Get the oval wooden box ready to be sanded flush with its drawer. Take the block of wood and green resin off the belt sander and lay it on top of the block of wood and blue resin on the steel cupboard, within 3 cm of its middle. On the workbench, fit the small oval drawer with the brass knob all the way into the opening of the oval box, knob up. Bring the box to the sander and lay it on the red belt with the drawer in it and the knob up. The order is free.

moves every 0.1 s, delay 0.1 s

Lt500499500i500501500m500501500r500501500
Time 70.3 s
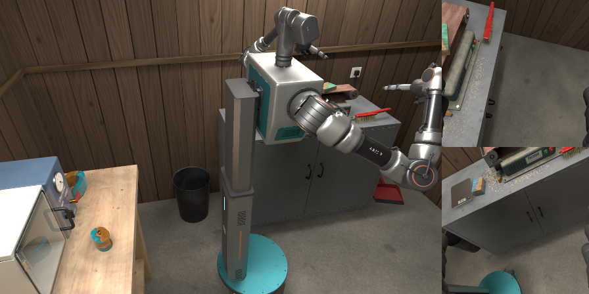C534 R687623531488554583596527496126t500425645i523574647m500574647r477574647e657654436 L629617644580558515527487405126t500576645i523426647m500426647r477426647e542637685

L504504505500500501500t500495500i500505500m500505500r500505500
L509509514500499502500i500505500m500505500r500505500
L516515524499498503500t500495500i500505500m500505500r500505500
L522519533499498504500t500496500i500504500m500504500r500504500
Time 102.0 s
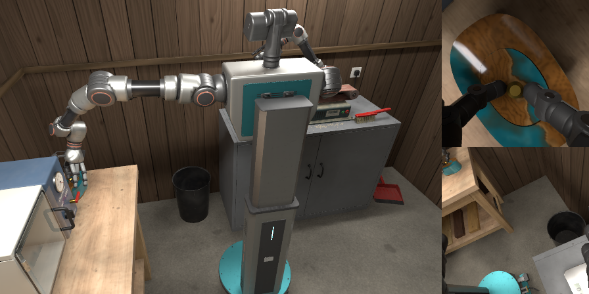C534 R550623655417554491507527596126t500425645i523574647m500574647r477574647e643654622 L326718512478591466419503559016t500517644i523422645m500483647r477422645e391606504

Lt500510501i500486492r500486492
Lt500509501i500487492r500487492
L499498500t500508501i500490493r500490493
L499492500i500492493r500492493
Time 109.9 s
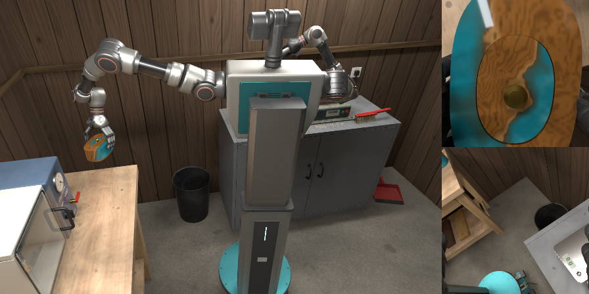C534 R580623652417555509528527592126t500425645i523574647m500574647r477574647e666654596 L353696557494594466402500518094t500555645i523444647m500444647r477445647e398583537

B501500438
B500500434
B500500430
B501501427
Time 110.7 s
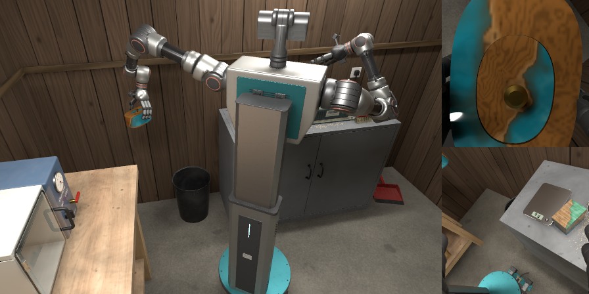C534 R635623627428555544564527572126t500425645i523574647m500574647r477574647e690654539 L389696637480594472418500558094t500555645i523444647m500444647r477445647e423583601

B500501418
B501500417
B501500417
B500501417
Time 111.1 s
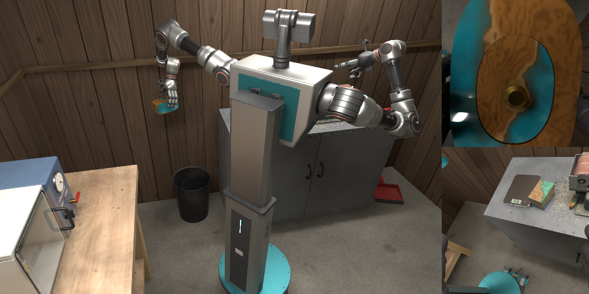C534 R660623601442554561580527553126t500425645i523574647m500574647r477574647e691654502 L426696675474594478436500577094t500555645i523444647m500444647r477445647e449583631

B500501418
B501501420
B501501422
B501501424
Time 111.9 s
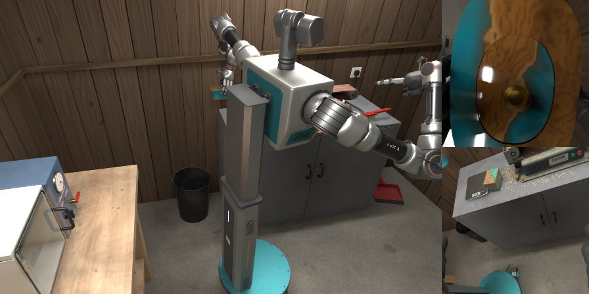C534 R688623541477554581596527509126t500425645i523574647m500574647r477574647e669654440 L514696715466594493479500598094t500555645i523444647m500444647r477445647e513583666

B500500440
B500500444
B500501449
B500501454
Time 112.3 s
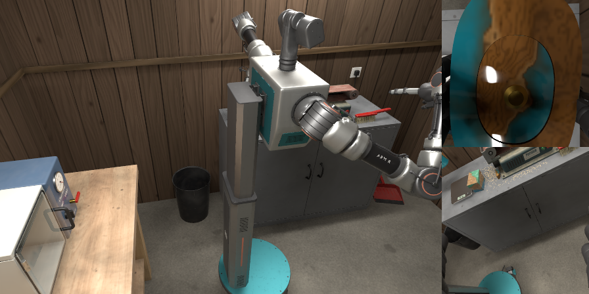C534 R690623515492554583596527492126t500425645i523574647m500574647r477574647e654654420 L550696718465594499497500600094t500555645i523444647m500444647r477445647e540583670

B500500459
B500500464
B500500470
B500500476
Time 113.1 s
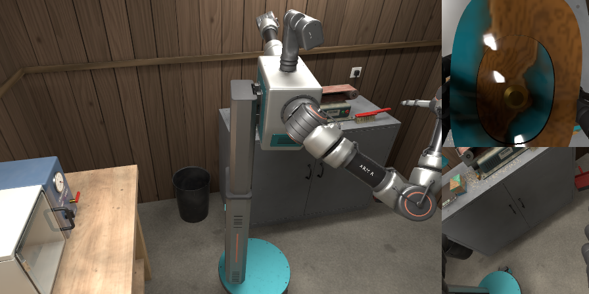C534 R687623492506554584593527476126t500425645i523574647m500574647r477574647e638654406 L585696715466594505514500599094t500555645i523444647m500444647r477445647e563583670

L502497500 B500500500
L510492501500504500500
L520487501500508500500
L531481502500512500500
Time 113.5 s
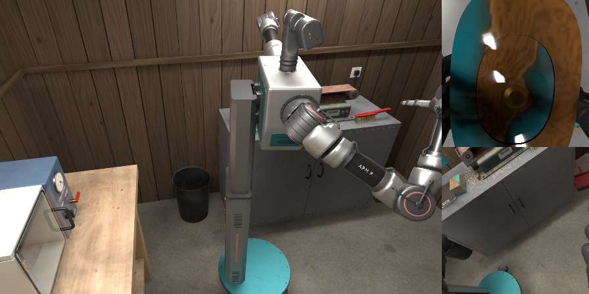C534 R687623492506555584593527475126t500425645i523574647m500574647r477574647e638654405 L588694716466594506518500598094t500555645i523444647m500444647r477445647e564582669

L537478503500516500500
L537478503501518500500
L535480503501519500500
L532481502500519500500
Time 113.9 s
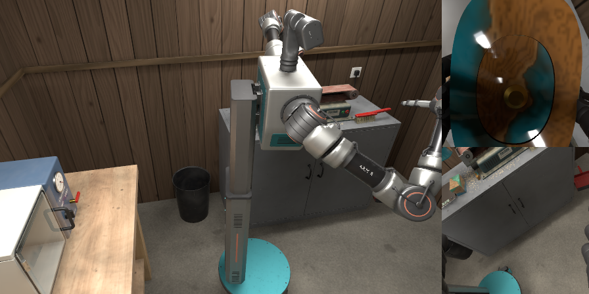C534 R687623491506555584593527475126t500425645i523574647m500574647r477574647e638654405 L604686717469594515542499591094t500555645i523444647m500444647r477445647e568581669

L529483501500519500500
L527485501501519500500
L526486501500518500500
L524487501500518500500
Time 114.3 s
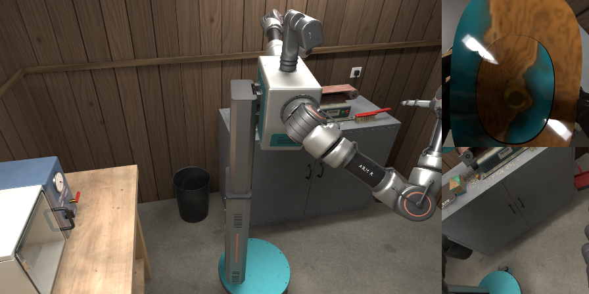C534 R687623491506555584593527475126t500425645i523574647m500574647r477574647e638654405 L617679718474594524567500574094t500555645i523444647m500444647r477445647e570581669

L522488501501519499500
L522488501501519499500
L521488500500518500500
L520490500500518500500
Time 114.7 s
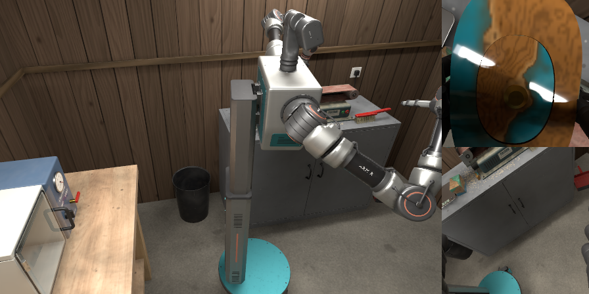C534 R687623491506555584593527475126t500425645i523574647m500574647r477574647e637654405 L627674719483594530586499552094t500555645i523444647m500444647r477445647e571581669

L519491500500519500500
L518492500500519499500
L517492500501518499500
L516492500501518500500
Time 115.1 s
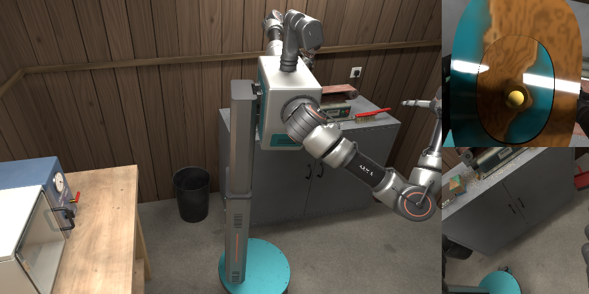C534 R687623491506555584593527475126t500425645i523574647m500574647r477574647e637654405 L636671719492594534597499525094t500555645i523444647m500444647r477445647e571582669

L516493500500519500500
L516494500500519500500
L516494500501518499500
L515494500501518499500
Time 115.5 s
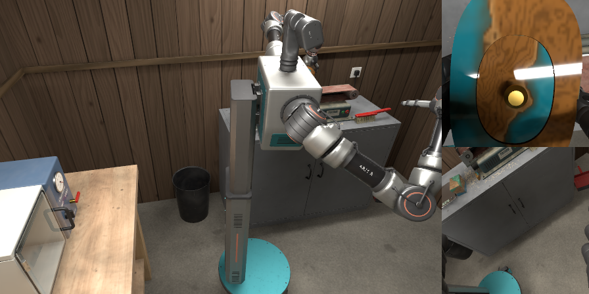C534 R687623491506554584593527475126t500425645i523574647m500574647r477574647e638654405 L643669719501594535600500499094t500555645i523444647m500444647r477445647e570584670

L514495499500519500500
L514495499500519500500
L513495500500518500500t500469497i500519500m500519500r500519500
L513497500500518499500
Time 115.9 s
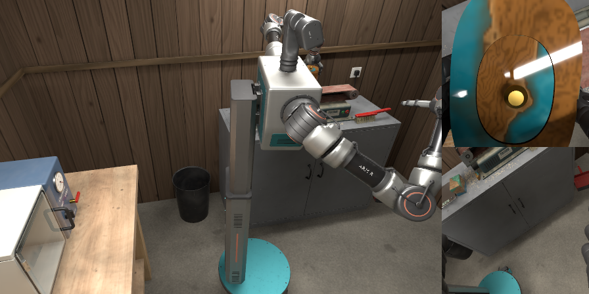C534 R687623491506554584593527475126t500425645i523574647m500574647r477574647e638654405 L650668720512594533594499467094t500555645i523444647m500444647r477445647e569588672

L513498499501519499500
L512498499501519500500
L512498500500519500500
L512499500500518500500
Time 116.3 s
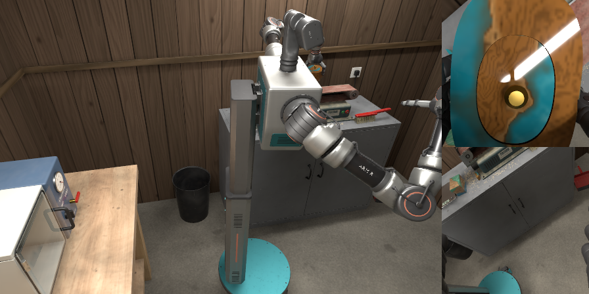C534 R687623491506554584593527475126t500425645i523574647m500574647r477574647e638654405 L656668719521594528580499441094t500556645i523445647m500444647r477445647e569593673

L512500499500518499500
L511501500501519499500
L511501500501519500500
L511502500500518500500
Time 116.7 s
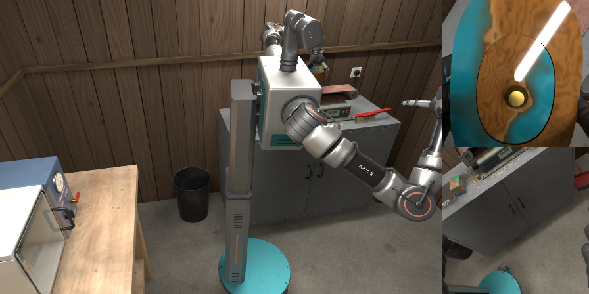C534 R687623491506555584593527475126t500425645i523574647m500574647r477574647e638654405 L662669720529593521560499420094t500556645i523445647m500444647r477445647e571600674

L511503499500518500500
L511505499501519499500
L511508499501518499500
L512515499500515500500
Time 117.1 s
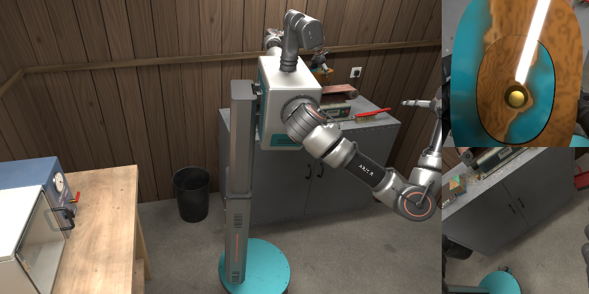C534 R687623491506555584593527475126t500425645i523574647m500574647r477574647e638654405 L667672719534593512534499406094t500556645i523445647m500444647r477445647e574609675

L513522499500512500500
L512528499500507500500
L508530499
L504522499
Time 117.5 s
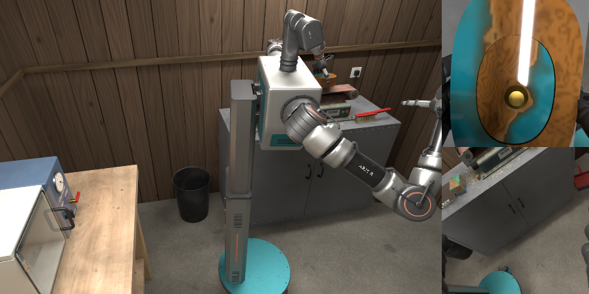C534 R687623491506555584593527475126t500425645i523574647m500574647r477574647e638654405 L672681719535593506520499402094t500556645i523445647m500444647r477445647e579621675

L500512499
L499504499
hold
hold
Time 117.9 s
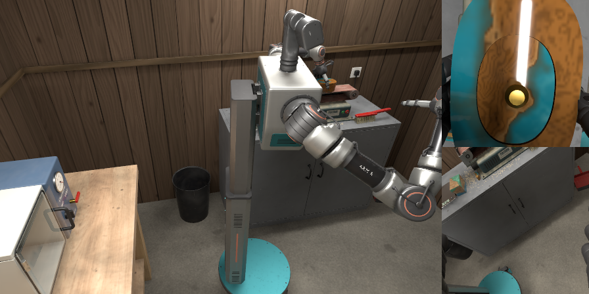C534 R687623491506554584593527475126t500425645i523574647m500574647r477574647e637654405 L673688719535593507520500402094t500556645i523445647m500444647r477445647e581625674

L499500500
L499501500t500476500i500514501m500514501r500514501
Lt500492501i500505501m500505501r500505501
Lt500501500i500499500m500499500r500499500
Lt500501500i500499500m500499500r500499500
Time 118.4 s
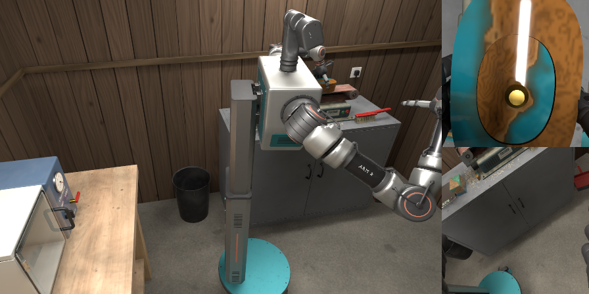C534 R687623491506554584593527475126t500425645i523574647m500574647r477574647e637654405 L673688719535593507520500402096t500557645i523444647m500443647r477444647e581625674

Lt500502500i500498500m500498500r500498500
Lt500502500i500498500m500498500r500498500
Lt500506500i500495500m500495500r500495500
Lt500509500i500492500m500492500r500492500
Lt500507500i500494500m500494500r500494500
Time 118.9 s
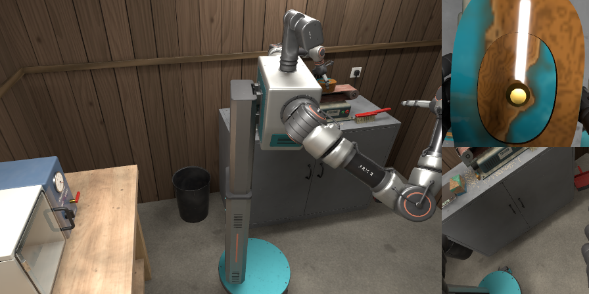C534 R687623491506554584593527475126t500425645i523574647m500574647r477574647e637654405 L673689719535593507520499402105t500562645i523440647m500439647r477440647e581625674

hold
Lt500501500
hold
L500499500
L500491500
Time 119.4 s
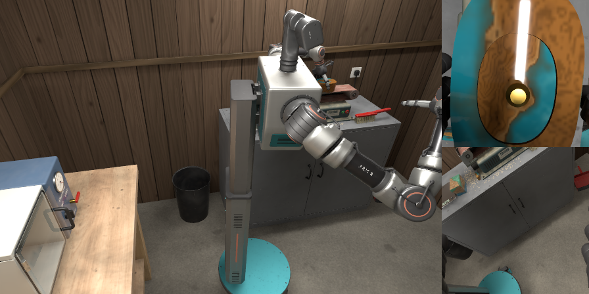C534 R687623491506554584593527475126t500425645i523574647m500574647r477574647e638654405 L673689719535593507520499402115t500567645i523435647m500435647r477436647e581625674

L500481500
L499471498
L497463496
L495457495t500499500
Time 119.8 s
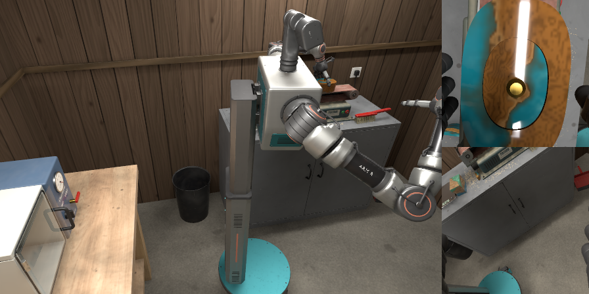C534 R687623491506554584593527475126t500425645i523574647m500574647r477574647e637654405 L673679718535593507520499402115t500567645i523435647m500435647r477436647e579619675

L494455492
L491457488500500500500
L489460485
L486465482
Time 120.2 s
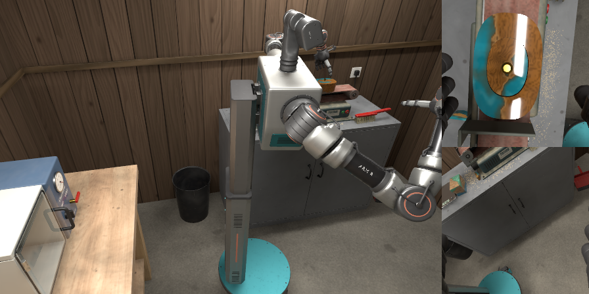C534 R687623491506554584593527475126t500425645i523574647m500574647r477574647e637654405 L669659714535593507520500402114t500567645i523435647m500435647r477436647e572606675

L485472480
L486483482
L489493487
L495499493
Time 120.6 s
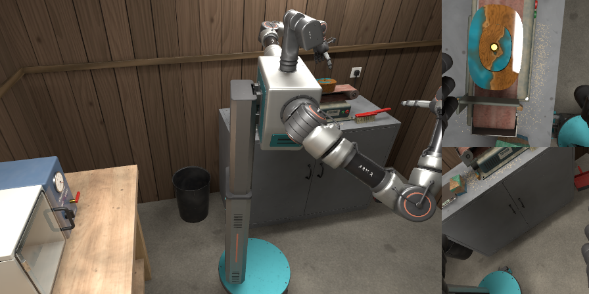C534 R687623491506554584593527475126t500425645i523574647m500574647r477574647e637654405 L663649706536593508520500402114t500566645i523435647m500435647r477436647e564594673

hold
hold
L500500500
hold
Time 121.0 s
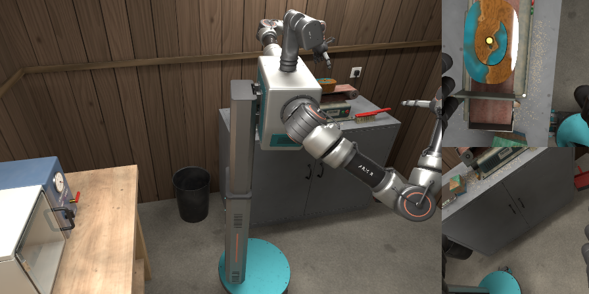C534 R687623491506554584593527475126t500425645i523574647m500574647r477574647e637654405 L662649705536593507520500402114t500566645i523435647m500435647r477436647e563593673

hold
hold
hold
hold
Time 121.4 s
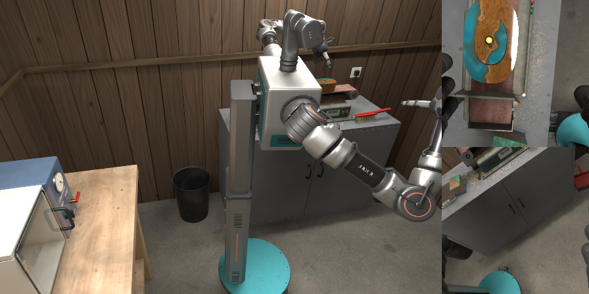C534 R687623491506554584593527475126t500425645i523574647m500574647r477574647e638654405 L662649705536593507520500402114t500566645i523435647m500435647r477436647e563593673

hold
hold
hold
hold
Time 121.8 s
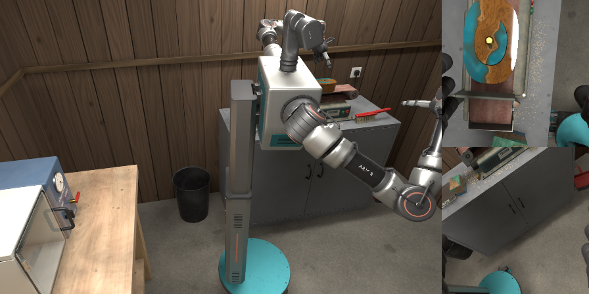C534 R687623491506554584593527475126t500425645i523574647m500574647r477574647e638654405 L662649705536593507520500402114t500566645i523435647m500435647r477436647e563593673

hold
hold
hold
hold
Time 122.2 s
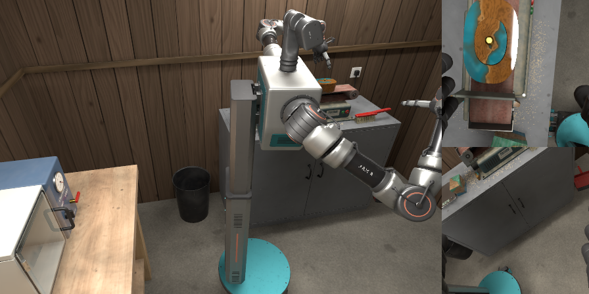C534 R687623491506554584593527475126t500425645i523574647m500574647r477574647e638654405 L662649705536593507520500402114t500566645i523435647m500435647r477436647e563593673

done
